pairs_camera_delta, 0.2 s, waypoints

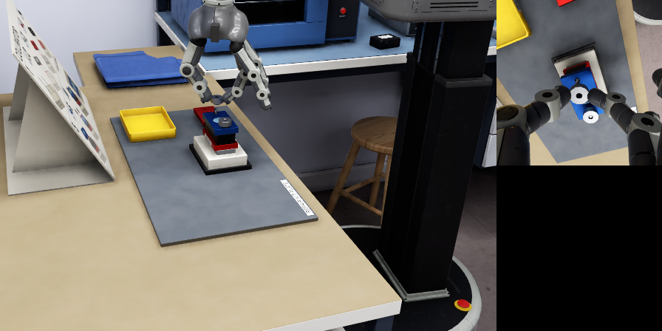R -61 -144 1285, -4 88 47, 100 6 -4, 19, tips 0 -22 176, 30 94 176, 0 20 178, -30 97 176. Camera 1458, 3 -88 -47

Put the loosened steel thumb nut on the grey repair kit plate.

position x=+22 y=+8 z=-32 rotation rx=+0.1 ry=+0.0 rz=-0.1 grip=-15 thumb thumb_x=+0 thumb_y=+7 thumb_z=-2 index index_x=+0 index_y=+1 index_z=-1 middle middle_x=+0 middle_y=-10 middle_z=-3 ring ring_x=+0 ring_y=+0 ring_z=+0
